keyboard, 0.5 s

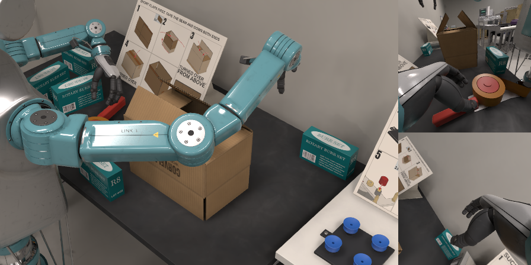R 219 834 1232, 9 97 21, 36 -23 91, 63, tips 15 8 125, 21 85 125, 4 86 125. L -309 1103 1511, -27 83 -49, -84 4 53, 47, tips 15 -16 124, 21 -77 126, 4 -78 125. Base. Camera 1984, 0 64 77, 100 0 0

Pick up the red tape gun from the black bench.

L> d5 f12 w7 x1
